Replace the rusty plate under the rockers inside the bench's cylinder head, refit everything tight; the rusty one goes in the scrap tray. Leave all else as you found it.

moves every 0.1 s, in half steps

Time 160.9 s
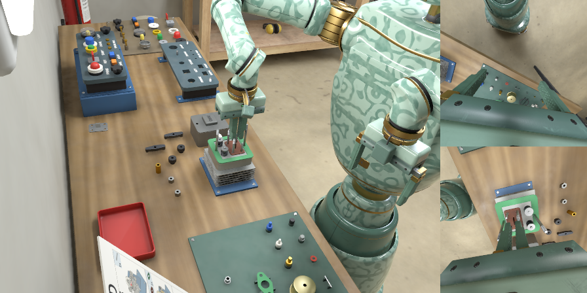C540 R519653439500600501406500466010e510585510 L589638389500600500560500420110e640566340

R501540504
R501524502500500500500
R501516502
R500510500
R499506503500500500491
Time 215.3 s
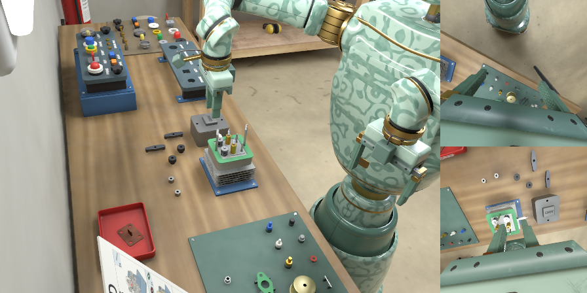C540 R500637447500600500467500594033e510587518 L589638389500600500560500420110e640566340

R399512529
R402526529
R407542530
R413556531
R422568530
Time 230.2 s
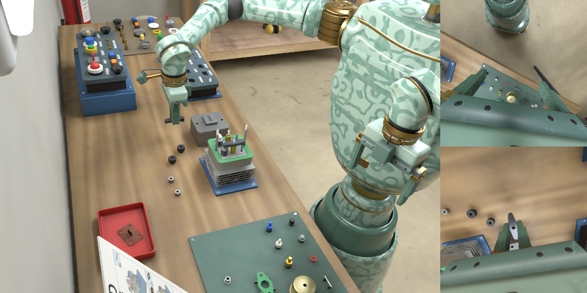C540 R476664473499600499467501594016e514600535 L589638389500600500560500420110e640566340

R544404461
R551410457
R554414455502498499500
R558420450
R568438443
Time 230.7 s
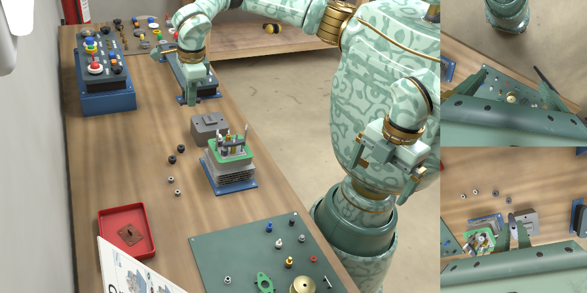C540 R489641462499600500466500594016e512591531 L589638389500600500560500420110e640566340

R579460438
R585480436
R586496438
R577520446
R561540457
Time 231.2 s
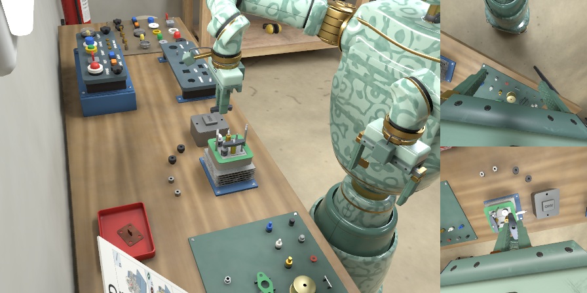C540 R510637446500600500466500594016e509589518 L589638389500600500560500420110e640566340

R532546476
R512540492
R503526501
R501516502
hold
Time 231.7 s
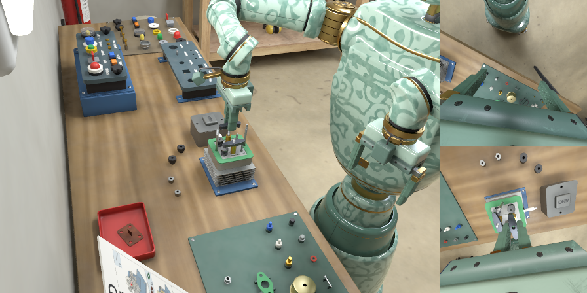C540 R514646443500600500466500594016e509594515 L589638389500600500560500420110e640566340

hold
hold
hold
R500502500
R500504500
R501506502500502500500
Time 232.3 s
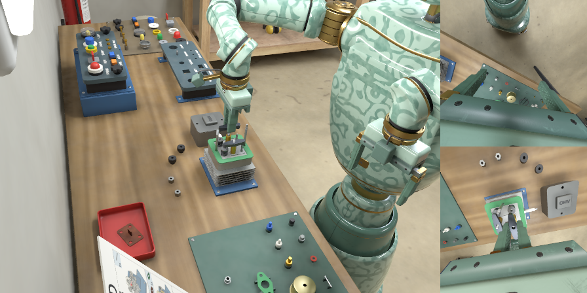C540 R514647443500600500466500594016e509594515 L589638389500600500560500420110e640566340

R501508502
R501510502
R500510500
R500508500
R502508499
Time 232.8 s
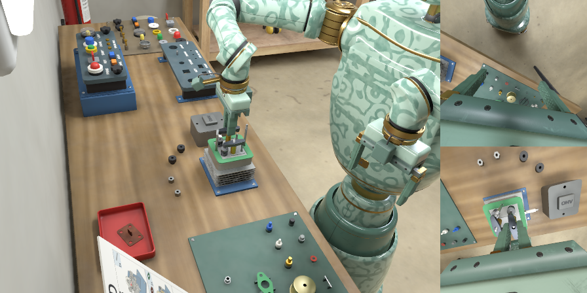C540 R514650443500600500467500594016e508596516 L589638389500600500560500420110e640566340

R501510502
R501510502
R501510502
R502508499
R500508500
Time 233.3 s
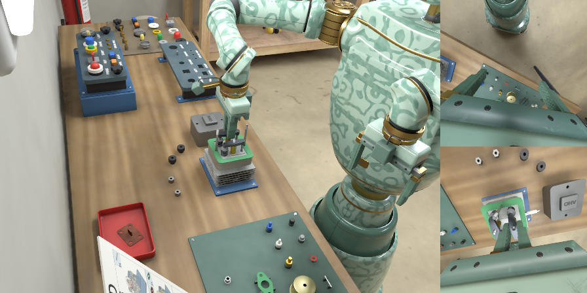C540 R514652443500600500467500594016e508597516 L589638389500600500560500420110e640566340

R500506500
hold
hold
hold
R501500502500500500510
hold
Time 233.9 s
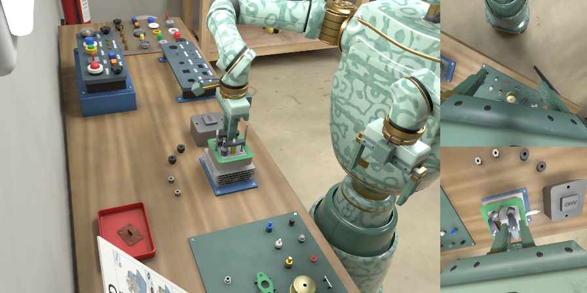C540 R514653443500600500467500594026e508597516 L589638389500600500560500420110e640566340

hold
hold
R502490499
R502474499
R500454500
R500438500
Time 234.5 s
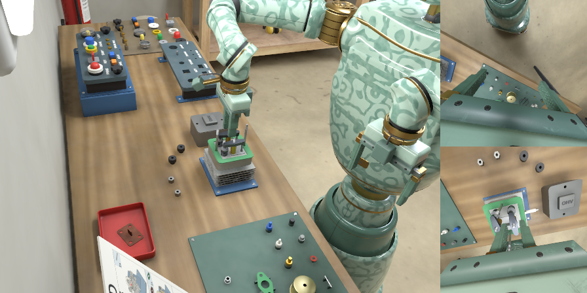C540 R514648443500600500467500594026e508595516 L589638389500600500560500420110e640566340

R488436489500496500500
R467448469500488500500
R445466450500482500507
R431486435501480502500
R423498431501482502500
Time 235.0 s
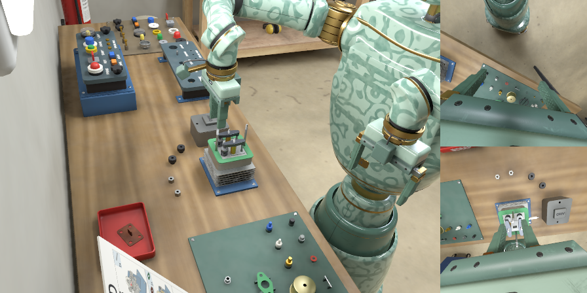C540 R504637434500600500457500590033e509588506 L589638389500600500560500420110e640566340

R421506428500482500500
R425524434498480501500
R436554447499480503500
R451580463499480503500
R466596474498480501500
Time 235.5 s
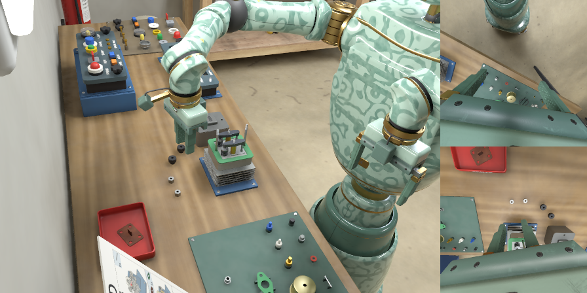C540 R487647418501600501442500581033e510591487 L589638389500600500560500420110e640566340

R481604486498482501500
R491604494499482503500
R496586498499482503500
R498562501498486501500
R501538502498490501500
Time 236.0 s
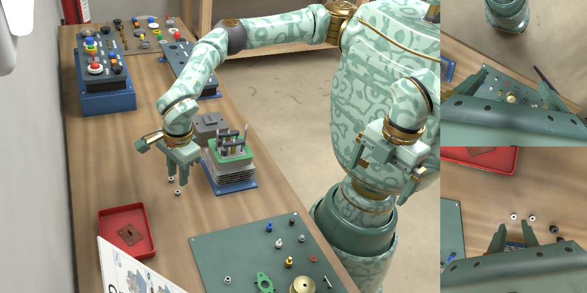C540 R484670416500600500430500572033e511604482 L589638389500600500560500420110e640566340

R501520502
R503510501
hold
R500500500
hold
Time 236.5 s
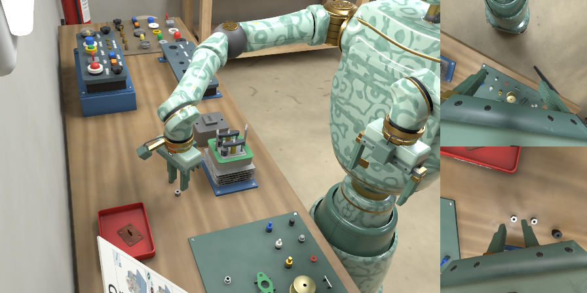C540 R484673416500600500429500570033e511606483 L589638389500600500560500420110e640566340

hold
R500514500500498500496
R498530501500496500500
R499538503500496500500
R501532502
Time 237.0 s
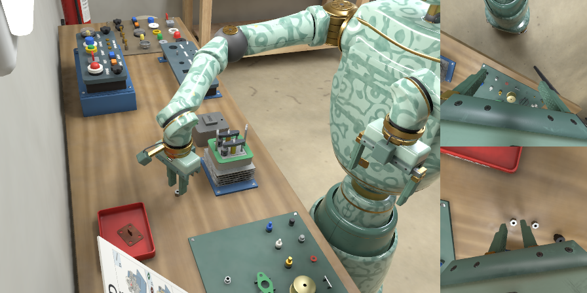C540 R483678416500600500427500569029e512609482 L589638389500600500560500420110e640566340

R500522500500498500500
R500516500
R501512502
R501508502
hold
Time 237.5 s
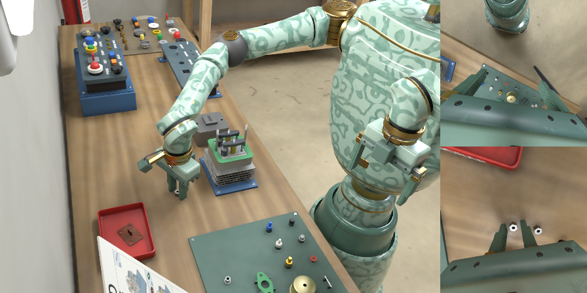C540 R483683417500600500427500568029e513611481 L589638389500600500560500420110e640566340

hold
R502498499500500500472
hold
hold
hold
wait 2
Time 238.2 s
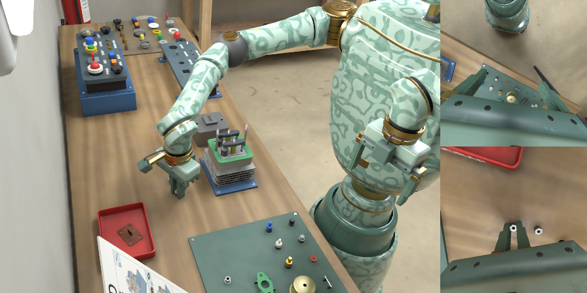C540 R483683416500600500427500568013e513611481 L589638389500600500560500420110e640566340

R500482500
R500462500500494500500
R501440502500458500500
R502428503499420498500
R503416505501398497500
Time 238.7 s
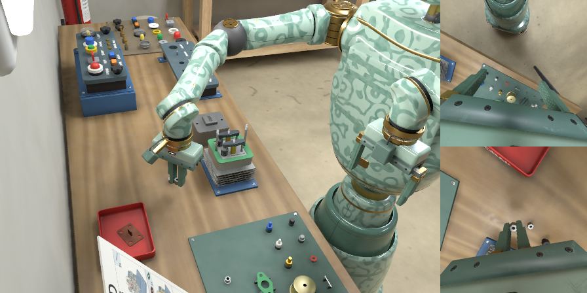C540 R483670417500600499407500535013e511604483 L589638389500600500560500420110e640566340

R509412506501392497500
R513408508502390499500
R515408512502390499500
R520410513501390497500
R524414515501390497500
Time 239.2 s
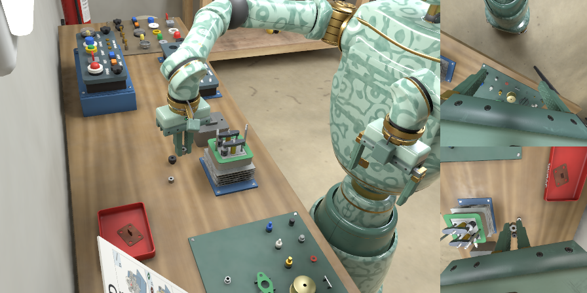C540 R487646419500600499420499441013e511588487 L589638389500600500560500420110e640566340

R540428524501390497500
R559444531502390499500
R572468536502390499500
R580488541502390496500
R583498541502390496500
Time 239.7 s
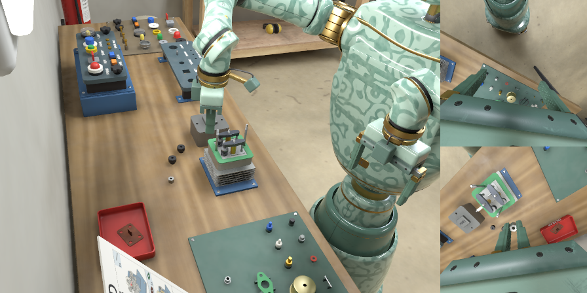C540 R504636428500600500506500400013e511578499 L589638389500600500560500420110e640566340

R581504540501390497500
R570518533501390497500
R553534525501396497500
R530540513502434499500
R511536505502474499500
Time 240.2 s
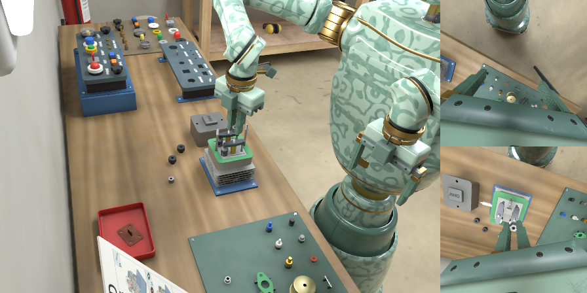C540 R517643434500600500576501434013e511578506 L589638389500600500560500420110e640566340

R503524501
R501514502
R501506502498500501500
hold
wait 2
R502500499
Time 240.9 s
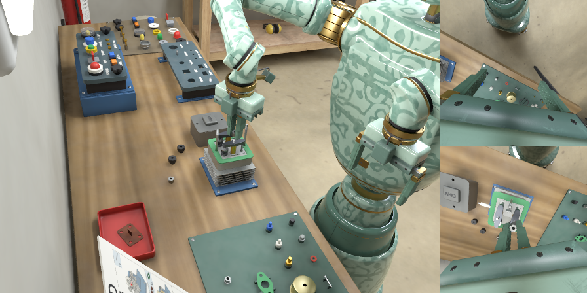C540 R517646434500600500576500435013e510580506 L589638389500600500560500420110e640566340

R502502499
R502506499
R501506502
R501506502
R501508502
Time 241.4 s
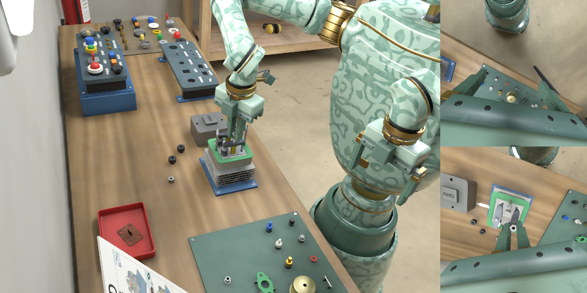C540 R518647434500600500576500435013e510580505 L589638389500600500560500420110e640566340

R500508500
R500506500
R501508502
R501506502
R501504502
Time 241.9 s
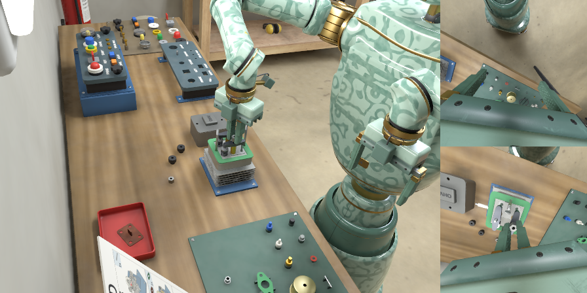C540 R517649434500600500576500435013e510581505 L589638389500600500560500420110e640566340

hold
hold
R501500502502544499500
R500500500500588500500
R502500499501608502500
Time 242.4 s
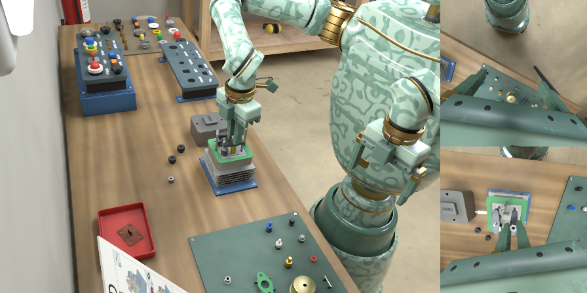C540 R517650434500600500553500415013e509583505 L589638389500600500560500420110e640566340

R502500499501608502500
R502500499501610502500
R502500499501610502500
R502500499499610503500
R501500497499608503500
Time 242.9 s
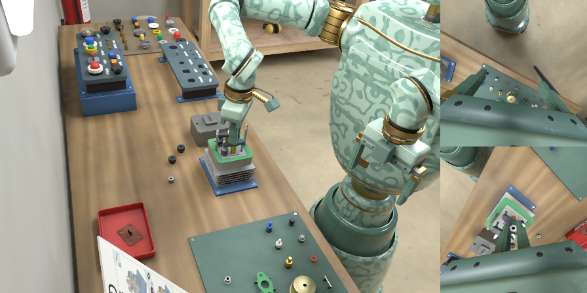C540 R517650434501600500458500409013e509587506 L589638389500600500560500420110e640566340

R501500497501608502500
R501500497501610502500
R501500497499610503500
R501500497499610503500
R499500496499608503500
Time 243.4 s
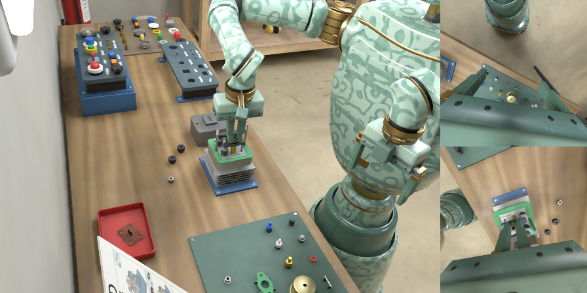C540 R517650434500600500401500485013e508591506 L589638389500600500560500420110e640566340

R499500496499608503500
R499500496499610503500
R498500497499610503500
R498500497499610503500
R498500497499610503500
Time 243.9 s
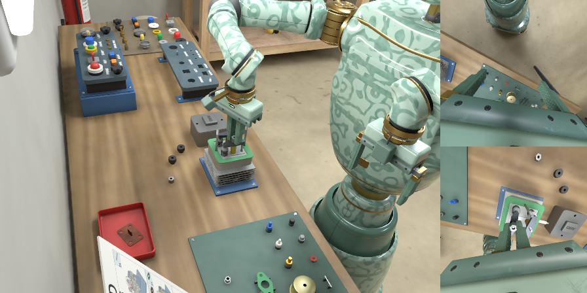C540 R517650434501600500434500575013e508596506 L589638389500600500560500420110e640566340

R498500497499610503500
R498500497501608504500
R498500497501608504500
R499500498501610504500
R499500498501610504500
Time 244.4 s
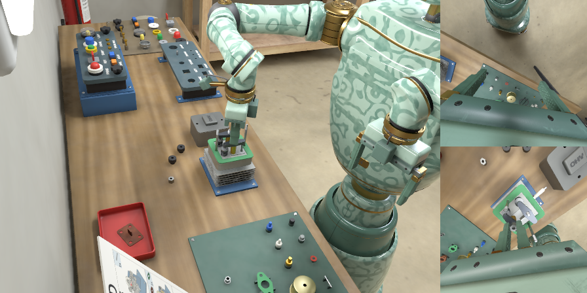C540 R517650434501600500526500597013e508601506 L589638389500600500560500420110e640566340

R499500498499610503500
R499500498499608503500e503532493
R499500498499608503500
R499500498499610503500
R502500499499604503500
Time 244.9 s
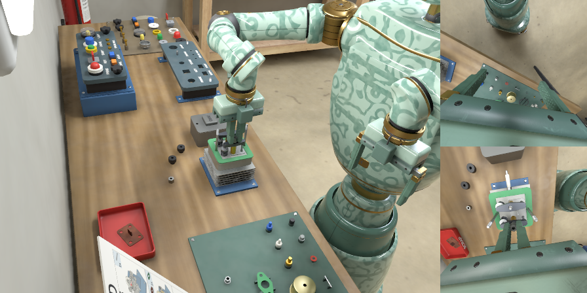C540 R517650434500600500595500531013e508609505 L589638389500600500560500420110e640566340

R502500499498566501500
R502500499500524500500
hold
hold
R502500499500500500511
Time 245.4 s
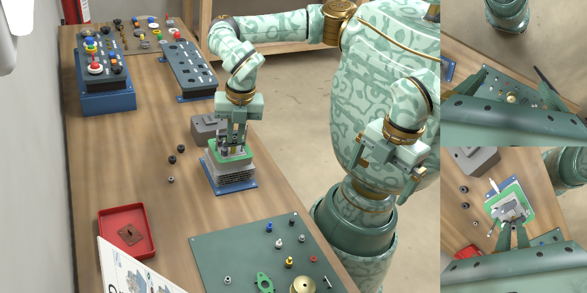C540 R517650434500600500600500502013e509611504 L589638389500600500560500420110e640566340

hold
hold
hold
R500500500500492500500
R500498500500452500500
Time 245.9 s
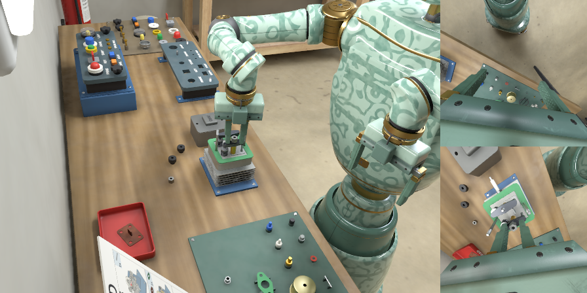C540 R517650434500600500600500508024e509611504 L589638389500600500560500420110e640566340

R501498502499410498500
R501498502499390498500
R501498502500386500500
R500498500500384500500
R500498500502384499500
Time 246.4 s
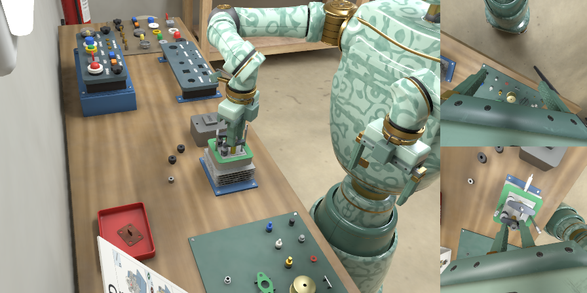C540 R517650434500600500547500588024e508604505 L589638389500600500560500420110e640566340

R498498501501384497500
R500498500499384498500
R501498502499386498500
R501498502500386500500
R500498500500384500500
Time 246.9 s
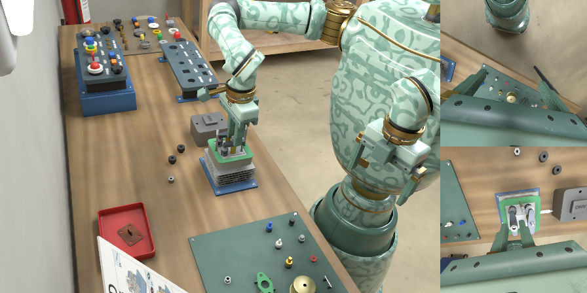C540 R517650434500600500448500585024e508597506 L589638389500600500560500420110e640566340

R500498500499384498500
R501498502501384497500
R501500502502386499500
R500498500500384500500
R500498500499384498500
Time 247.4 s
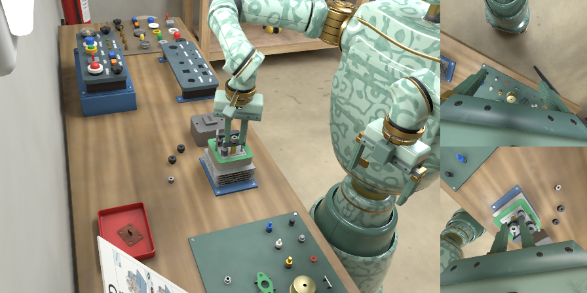C540 R517649434500600500400500497024e508592506 L589638389500600500560500420110e640566340

R501498502501384497500
R500498500501386497500
R500498500499386498500
R501498502499392498500
R501498502500430500500
